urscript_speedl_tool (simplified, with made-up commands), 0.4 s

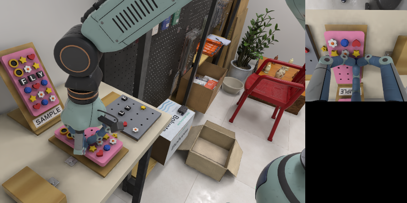R -105 425 353, -1 100 -1, -87 -1 -50, 5, tips 0 -11 130, 9 6 130, -8 5 130. Base. Camera 464, 9 60 79, 99 -15 0

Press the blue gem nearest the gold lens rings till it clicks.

speedl(in_tool([-0.023, -0.043, -0.066, 0.00, 0.00, 0.00]), a=5)
rq_move(254)
set_thumb([0.000, 0.008, -0.004])
set_index([-0.010, -0.006, -0.008])
set_middle([0.013, -0.005, -0.006])
set_base([0.000, 0.000, 0.000])
